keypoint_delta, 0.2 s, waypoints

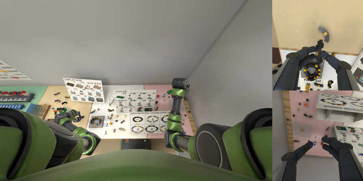R 344 694 349, 0 100 0, -98 0 -21, 23, tips 0 -21 146, 12 19 147, -12 19 147. L -574 928 232, 0 100 0, -1 0 100, 12, tips 0 16 146, 12 -13 147, -12 -13 147. Base. Head 0 59. Camera 1029, 0 86 51, 100 0 0

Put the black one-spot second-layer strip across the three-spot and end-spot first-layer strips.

R498500501505499501496499499t500500500i500500500m500500501 L498501501501499488501499511t500493498i500504499m500504499 B479448500
